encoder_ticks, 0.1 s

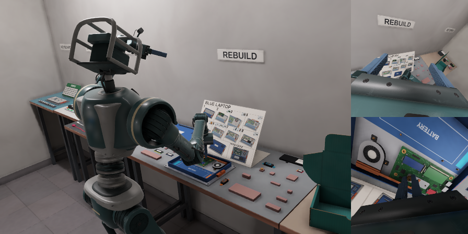R joints 39 -7 -35 66 -163 103 174, 499 -10 38, -1 0 -100, -67 74 1, 11. L joints 91 50 -34 124 -98 81 43, 424 135 583, 74 -56 -37, -57 -82 11, 110. Torso joints 450. Base. Camera -556 -1039 811, 61 71 -34, 73 -68 -11
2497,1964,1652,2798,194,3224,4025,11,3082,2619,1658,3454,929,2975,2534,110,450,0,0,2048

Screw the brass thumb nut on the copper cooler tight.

2495,1962,1655,2800,189,3225,4023,8,3082,2619,1658,3454,929,2975,2535,110,450,0,0,2048
